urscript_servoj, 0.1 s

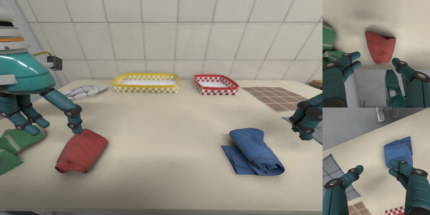R joints 62 82 -61 120 87 -78 -25, 375 -299 897, 0 5 -100, 20 98 5, 57, tips 0 -38 146, 12 36 147, -12 36 147. L joints 86 78 -91 129 -96 70 -19, 343 254 891, 0 2 -100, 4 -100 -2, 70, tips 0 44 145, 12 -43 147, -12 -43 147. Torso joints 484. Base. Head 6 34. Camera 196 9 1058, 82 9 -56, 11 -99 0
servoj([1.0757, 1.4233, -1.0732, 2.0955, 1.5126, -1.3535, -0.4449]) # right
rq_move(140) # right
set_thumb([0.000, -0.038, 0.146]) # right
set_index([0.012, 0.036, 0.147]) # right
set_middle([-0.012, 0.036, 0.147]) # right
servoj([1.5052, 1.3672, -1.5939, 2.2453, -1.6716, 1.2163, -0.3240]) # left
rq_move(113) # left
set_thumb([0.000, 0.044, 0.145]) # left
set_index([0.012, -0.043, 0.147]) # left
set_middle([-0.012, -0.043, 0.147]) # left
set_torso([0.484])
set_base([0.000, 0.000, 0.0000])
set_head([0.1055, 0.5945])

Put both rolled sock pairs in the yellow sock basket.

servoj([1.0748, 1.3588, -1.0848, 2.0896, 1.4763, -1.3446, -0.4564]) # right
rq_move(125) # right
set_thumb([0.000, -0.041, 0.146]) # right
set_index([0.012, 0.040, 0.147]) # right
set_middle([-0.012, 0.040, 0.147]) # right
rq_move(112) # left
